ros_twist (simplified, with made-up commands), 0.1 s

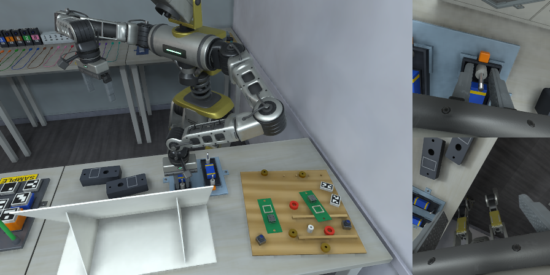R 391 -99 310, 0 0 -100, 0 -100 0, 110. L 370 230 33, 0 0 -100, 71 -70 0, 25. Base. Camera 819 700 772, -61 -48 -63, -60 80 -2

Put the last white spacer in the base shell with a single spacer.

right_twist: {linear: {x: 0.000, y: 0.000, z: 0.000}, angular: {x: 0.00, y: 0.00, z: 0.00}}
right_gripper: {position: 0.110}
left_twist: {linear: {x: 0.000, y: 0.000, z: 0.060}, angular: {x: 0.00, y: 0.00, z: 0.00}}
left_gripper: {position: 0.025}
cmd_vel: {linear: {x: 0.000, y: 0.000}, angular: {z: 0.00}}
